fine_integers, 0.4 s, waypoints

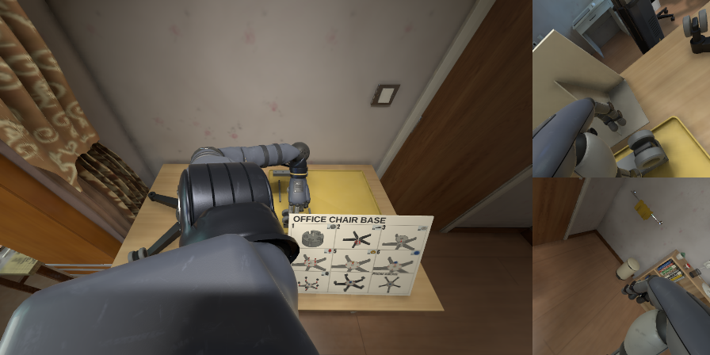R 463 -312 532, 0 0 -100, 100 0 0, 96, tips 15 -12 123, 21 106 124, 4 106 125, -13 107 122, -28 104 102. L 301 444 121, 0 0 -100, 33 94 0, 62, tips 15 -8 124, 24 -85 125, 6 -85 125, -10 -40 66, -21 -39 59. Base. Head 72 48. Camera 76 75 769, 21 63 -74, 95 -32 0
46295,-31189,53193,-22209,-22219,5,9600,1494,-1205,12306,2111,10566,12423,395,10634,12532,-1255,10670,12162,-2815,10436,10223,30094,44365,12062,5216,30971,46,6194,1498,-813,12447,2392,-8509,12537,598,-8505,12531,-1001,-4014,6570,-2108,-3947,5927,0,0,0,12503,8379

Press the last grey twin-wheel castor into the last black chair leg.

46232,-31185,53213,-22206,-22215,-8,9600,1492,-1200,12307,2112,10562,12425,393,10631,12533,-1256,10666,12164,-2816,10434,10224,29965,44295,9715,5144,30960,8,6179,1451,-784,12449,2390,-8511,12535,596,-8519,12533,-1009,-4009,6560,-2085,-3955,5908,1,2,-1,12498,8378
